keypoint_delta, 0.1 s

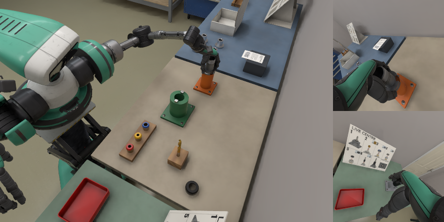R -334 473 190, 0 100 0, 54 0 -84, 96, tips 15 -12 123, 21 106 124, 4 106 125, -13 107 122, -28 104 102. L 219 703 843, 6 99 -11, -85 -1 -52, 55, tips 15 -12 125, 24 -82 125, 6 -82 125, -9 -41 58, -21 -39 53. Base. Camera 1708, 1 78 63, 100 -1 0

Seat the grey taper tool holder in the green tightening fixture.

R500500500 L500496500513501508488500492t504454486i498525495m500524493r500499499l500499499 B500500500
